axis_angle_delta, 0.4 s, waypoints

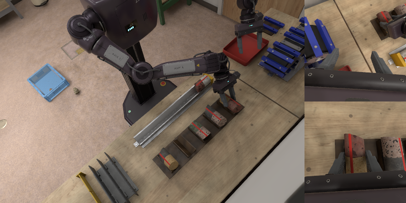R 592 121 48, 58 -18 -80, -1 -98 21, 47. L 514 336 176, 49 -30 -82, -52 -85 0, 75. Base. Camera 861 -377 982, -49 22 -84, 64 75 -18

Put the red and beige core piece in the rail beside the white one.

right position: -0.9 0.1 6.0; rotation: 0.17 0.02 0.99 20.9; gripper: 3.4
left position: 0.0 0.0 0.0
base: 0.0 0.0 0.0
